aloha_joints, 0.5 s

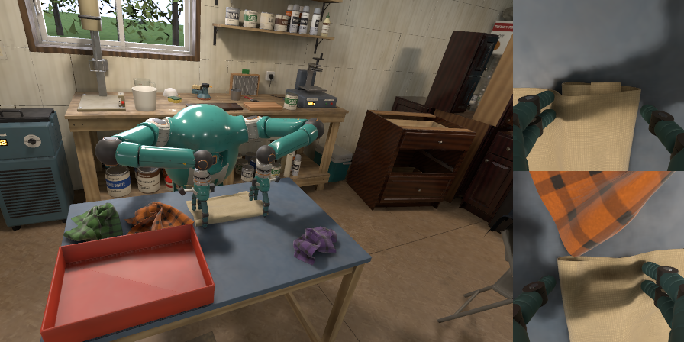R joints 118 64 -76 114 98 -88 -105, 470 -127 23, -1 -1 -100, -100 -1 1, 98, tips 0 -58 146, 12 57 147, -12 57 147. L joints 129 65 -91 114 -78 79 75, 467 121 22, -1 0 -100, 100 0 -1, 98, tips 0 57 146, 12 -58 147, -12 -57 147. Torso joints 324. Base. Camera 1330 -352 689, -79 40 -46, 40 91 11
[2.255, 1.127, -1.585, 1.991, -1.359, 1.375, 1.315, 0.77, 0.000, 0.057, 0.146, 0.012, -0.058, 0.147, -0.012, -0.057, 0.147, 2.060, 1.121, -1.333, 1.981, 1.703, -1.536, -1.829, 0.78, 0.000, -0.058, 0.146, 0.012, 0.057, 0.147, -0.012, 0.057, 0.147, 0.324, 0.000, 0.000, 0.000]

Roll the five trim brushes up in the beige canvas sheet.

[2.247, 1.125, -1.589, 1.993, -1.370, 1.367, 1.319, 0.81, 0.000, 0.060, 0.145, 0.012, -0.059, 0.147, -0.012, -0.059, 0.147, 2.050, 1.118, -1.337, 1.982, 1.691, -1.528, -1.828, 0.81, 0.000, -0.060, 0.145, 0.012, 0.059, 0.146, -0.012, 0.059, 0.146, 0.324, 0.000, 0.000, 0.000]
